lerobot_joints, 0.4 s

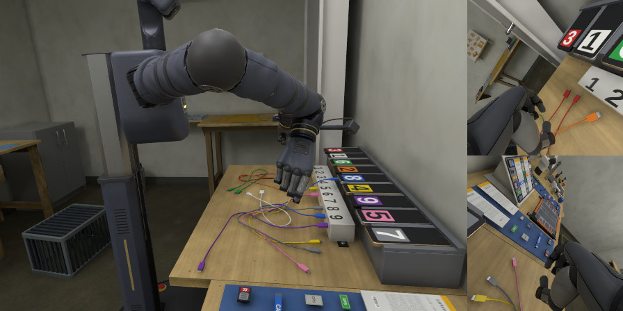R joints 107 64 -124 112 -96 108 -27, 385 -413 148, -18 7 -98, -36 -93 0, 6, tips 17 32 106, 18 62 108, 6 44 74, -10 40 66, -21 39 59. L joints 90 9 -108 88 -104 107 -40, 499 75 114, -17 8 -98, -43 -90 0, 9, tips 17 -30 106, 18 -64 108, 6 -43 74, -10 -40 66, -22 -39 59. Torso joints 712. Base. Camera 207 -1006 432, 7 96 -28, 99 -9 -5
{"right_j1.pos": 107.3, "right_j2.pos": 64.3, "right_j3.pos": -124.4, "right_j4.pos": 111.7, "right_j5.pos": -96.0, "right_j6.pos": 107.9, "right_j7.pos": -27.3, "right_grip.pos": 7, "right_thumb_x.pos": 17.5, "right_thumb_y.pos": 31.6, "right_thumb_z.pos": 106.0, "right_index_x.pos": 17.9, "right_index_y.pos": 62.2, "right_index_z.pos": 107.6, "right_middle_x.pos": 6.5, "right_middle_y.pos": 43.8, "right_middle_z.pos": 74.5, "right_ring_x.pos": -10.0, "right_ring_y.pos": 40.4, "right_ring_z.pos": 65.6, "right_little_x.pos": -21.2, "right_little_y.pos": 39.5, "right_little_z.pos": 59.2, "left_j1.pos": 90.0, "left_j2.pos": 8.9, "left_j3.pos": -108.3, "left_j4.pos": 88.2, "left_j5.pos": -103.6, "left_j6.pos": 107.4, "left_j7.pos": -39.7, "left_grip.pos": 9, "left_thumb_x.pos": 17.5, "left_thumb_y.pos": -29.8, "left_thumb_z.pos": 106.3, "left_index_x.pos": 17.9, "left_index_y.pos": -64.0, "left_index_z.pos": 107.8, "left_middle_x.pos": 5.9, "left_middle_y.pos": -43.3, "left_middle_z.pos": 73.8, "left_ring_x.pos": -10.1, "left_ring_y.pos": -40.0, "left_ring_z.pos": 66.0, "left_little_x.pos": -21.6, "left_little_y.pos": -39.1, "left_little_z.pos": 59.4, "t1.pos": 711.6, "forward.pos": 0.0, "left.pos": 0.0, "turn_left.pos": 0.0}

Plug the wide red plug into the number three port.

{"right_j1.pos": 107.6, "right_j2.pos": 64.5, "right_j3.pos": -124.3, "right_j4.pos": 111.7, "right_j5.pos": -95.9, "right_j6.pos": 108.2, "right_j7.pos": -27.5, "right_grip.pos": 7, "right_thumb_x.pos": 17.5, "right_thumb_y.pos": 31.1, "right_thumb_z.pos": 106.4, "right_index_x.pos": 17.8, "right_index_y.pos": 61.9, "right_index_z.pos": 107.5, "right_middle_x.pos": 6.4, "right_middle_y.pos": 43.5, "right_middle_z.pos": 73.9, "right_ring_x.pos": -10.0, "right_ring_y.pos": 40.3, "right_ring_z.pos": 65.5, "right_little_x.pos": -20.8, "right_little_y.pos": 39.5, "right_little_z.pos": 59.3, "left_j1.pos": 93.2, "left_j2.pos": 13.0, "left_j3.pos": -116.6, "left_j4.pos": 81.0, "left_j5.pos": -93.4, "left_j6.pos": 102.0, "left_j7.pos": -34.8, "left_grip.pos": 9, "left_thumb_x.pos": 17.8, "left_thumb_y.pos": -30.0, "left_thumb_z.pos": 106.6, "left_index_x.pos": 17.9, "left_index_y.pos": -63.8, "left_index_z.pos": 107.7, "left_middle_x.pos": 5.8, "left_middle_y.pos": -43.3, "left_middle_z.pos": 73.9, "left_ring_x.pos": -10.2, "left_ring_y.pos": -40.0, "left_ring_z.pos": 65.7, "left_little_x.pos": -21.3, "left_little_y.pos": -39.1, "left_little_z.pos": 59.4, "t1.pos": 708.9, "forward.pos": 0.0, "left.pos": 0.0, "turn_left.pos": 0.0}
